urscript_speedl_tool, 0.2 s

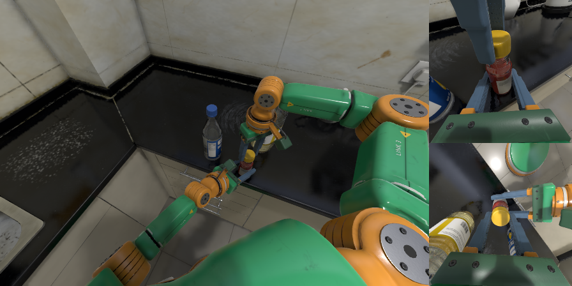R 106 443 290, -2 100 0, -91 -2 -41, 38. L 113 521 292, 68 43 59, 66 0 -75, 42. Camera 1355, 0 80 60, 100 0 0

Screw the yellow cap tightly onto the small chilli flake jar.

speedl(in_tool([0.004, 0.000, 0.005, 0.00, 0.00, 0.00]), a=5) # right
rq_move(164) # right
speedl(in_tool([0.000, 0.000, 0.000, 0.00, 0.00, 0.00]), a=5) # left
rq_move(152) # left
